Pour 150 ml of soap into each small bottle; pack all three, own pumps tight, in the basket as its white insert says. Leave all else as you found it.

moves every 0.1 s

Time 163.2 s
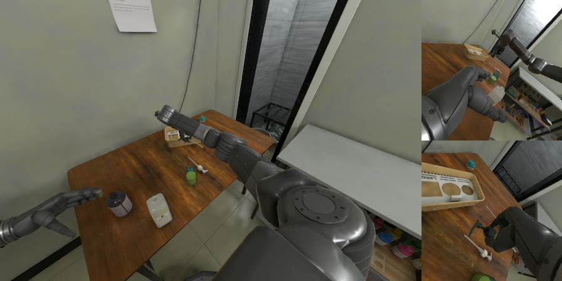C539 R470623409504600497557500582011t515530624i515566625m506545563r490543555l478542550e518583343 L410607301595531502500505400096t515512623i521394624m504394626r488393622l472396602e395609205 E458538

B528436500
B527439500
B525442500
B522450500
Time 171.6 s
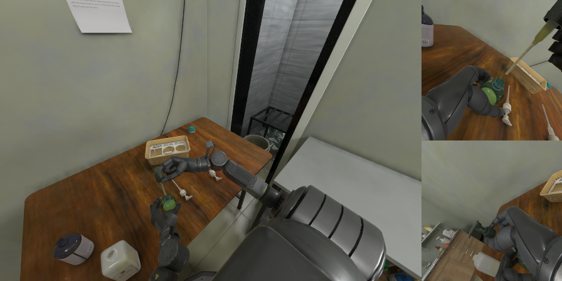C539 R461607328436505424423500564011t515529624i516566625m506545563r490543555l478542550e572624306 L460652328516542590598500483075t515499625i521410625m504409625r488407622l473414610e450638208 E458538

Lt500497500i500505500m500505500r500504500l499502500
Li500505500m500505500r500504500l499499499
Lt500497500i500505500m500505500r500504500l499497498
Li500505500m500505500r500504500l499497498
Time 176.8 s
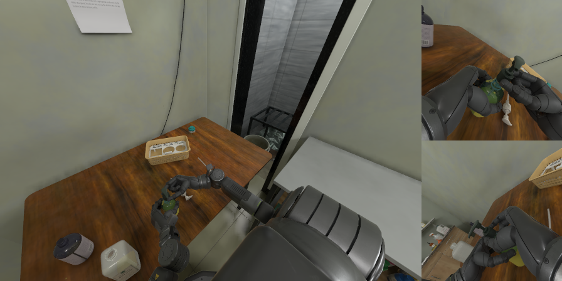C539 R461636327436508424423498564011t515529624i516566625m506545563r490543555l478542550e567631295 L460652328516542590599500483048t516487624i520426625m504423625r487422621l473412610e450638208 E458538

R498500499
hold
hold
hold
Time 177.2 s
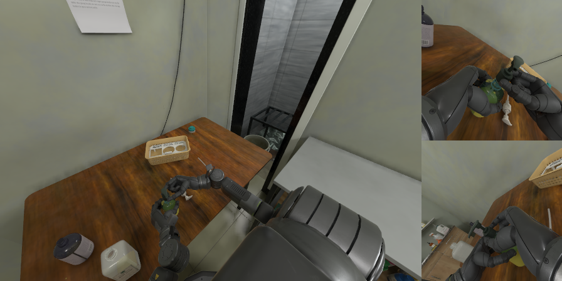C539 R461636327436508424423498564011t515529624i516566625m506545563r490543555l478542550e567631295 L460652328516542590599500483048t516487624i520426625m504423625r487422621l473412610e450638208 E458538

hold
hold
hold
hold
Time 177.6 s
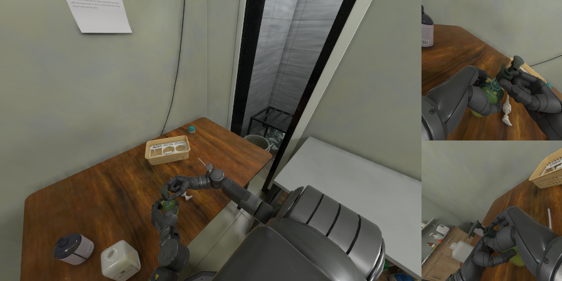C539 R461636327436508424423498564011t515529624i516566625m506545563r490543555l478542550e567631295 L460652328516542590599500483048t516487624i520426625m504423625r487422621l473412610e450638208 E458538

hold
hold
R499500500
R499501500500500499500t503520494
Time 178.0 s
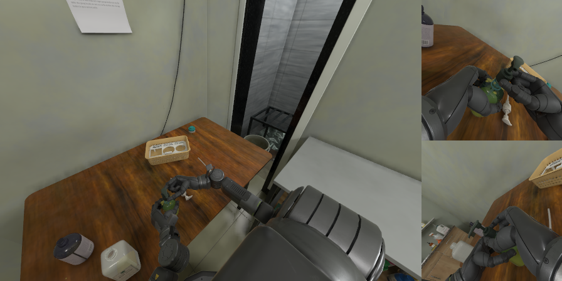C539 R461636327436508424423498564011t515529624i516566625m506545563r490543555l478542550e567631295 L460652328516542590599500483047t516487624i520426625m504423625r487422621l473412610e450638208 E458538

R499502500
R499503499501500499500
R499505499
R499506499500500499500
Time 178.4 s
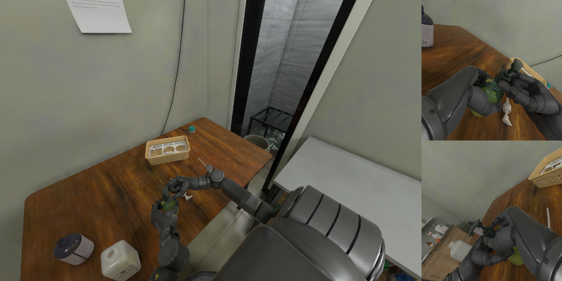C539 R461638327436509424423498564011t517529624i516566625m506545563r490543555l478542550e567631295 L460652328516542590599500483047t516487624i520426625m504423625r487422621l473412610e450638208 E458538

R499506500
R499506500
R499505500
R499504500
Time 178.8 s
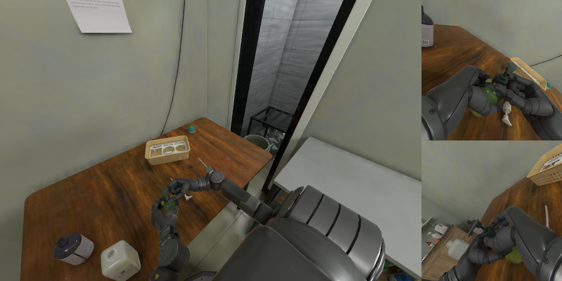C539 R461640327436509424423499564011t517529624i516566625m506545563r490543555l478542550e566632295 L460652328516542590598500483047t516487624i520426625m504423625r487422621l473412610e450638208 E458538

R499503500
hold
R500501500
hold
